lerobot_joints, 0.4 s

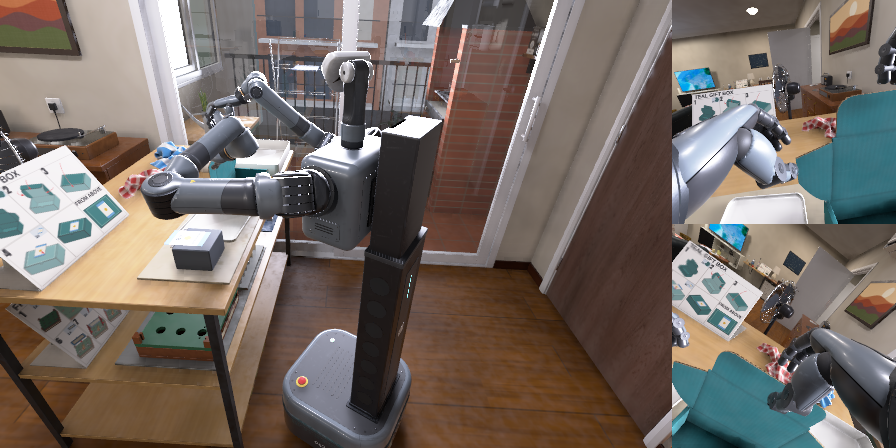R joints 58 39 -18 96 57 -80 16, 688 -127 292, 18 21 -96, 85 45 26, 43, tips 17 16 124, 26 76 125, 6 76 125, -15 77 121. L joints 74 50 -55 115 -152 94 -66, 600 30 210, 55 -26 -79, -73 -60 -32, 30, tips 17 -24 123, 26 -70 125, 6 -70 124, -15 -70 121. Torso joints 579. Base. Camera -350 801 679, 41 -75 -52, -87 -50 4
{"right_j1.pos": 57.6, "right_j2.pos": 39.4, "right_j3.pos": -17.6, "right_j4.pos": 96.4, "right_j5.pos": 56.9, "right_j6.pos": -80.2, "right_j7.pos": 16.5, "right_grip.pos": 45, "right_thumb_x.pos": 17.1, "right_thumb_y.pos": 16.4, "right_thumb_z.pos": 123.7, "right_index_x.pos": 26.2, "right_index_y.pos": 76.2, "right_index_z.pos": 124.8, "right_middle_x.pos": 5.6, "right_middle_y.pos": 75.5, "right_middle_z.pos": 124.7, "right_ring_x.pos": -15.2, "right_ring_y.pos": 76.6, "right_ring_z.pos": 121.4, "left_j1.pos": 73.6, "left_j2.pos": 50.4, "left_j3.pos": -55.0, "left_j4.pos": 115.4, "left_j5.pos": -152.4, "left_j6.pos": 94.3, "left_j7.pos": -65.6, "left_grip.pos": 31, "left_thumb_x.pos": 17.1, "left_thumb_y.pos": -24.0, "left_thumb_z.pos": 123.5, "left_index_x.pos": 25.6, "left_index_y.pos": -70.1, "left_index_z.pos": 125.0, "left_middle_x.pos": 5.6, "left_middle_y.pos": -70.0, "left_middle_z.pos": 124.4, "left_ring_x.pos": -14.7, "left_ring_y.pos": -70.2, "left_ring_z.pos": 121.1, "t1.pos": 579.1, "forward.pos": 0.0, "left.pos": 0.0, "turn_left.pos": 0.0}

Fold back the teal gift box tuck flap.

{"right_j1.pos": 55.7, "right_j2.pos": 39.2, "right_j3.pos": -17.9, "right_j4.pos": 97.2, "right_j5.pos": 56.2, "right_j6.pos": -79.1, "right_j7.pos": 16.3, "right_grip.pos": 30, "right_thumb_x.pos": 17.1, "right_thumb_y.pos": 22.7, "right_thumb_z.pos": 123.7, "right_index_x.pos": 24.9, "right_index_y.pos": 67.0, "right_index_z.pos": 124.8, "right_middle_x.pos": 5.6, "right_middle_y.pos": 67.3, "right_middle_z.pos": 124.7, "right_ring_x.pos": -13.9, "right_ring_y.pos": 67.2, "right_ring_z.pos": 121.4, "left_j1.pos": 73.6, "left_j2.pos": 50.4, "left_j3.pos": -55.0, "left_j4.pos": 115.4, "left_j5.pos": -152.4, "left_j6.pos": 94.3, "left_j7.pos": -65.6, "left_grip.pos": 31, "left_thumb_x.pos": 17.1, "left_thumb_y.pos": -23.8, "left_thumb_z.pos": 123.5, "left_index_x.pos": 25.4, "left_index_y.pos": -69.6, "left_index_z.pos": 125.2, "left_middle_x.pos": 5.6, "left_middle_y.pos": -70.4, "left_middle_z.pos": 124.2, "left_ring_x.pos": -15.0, "left_ring_y.pos": -70.2, "left_ring_z.pos": 121.1, "t1.pos": 579.1, "forward.pos": -0.2, "left.pos": 0.0, "turn_left.pos": 0.0}
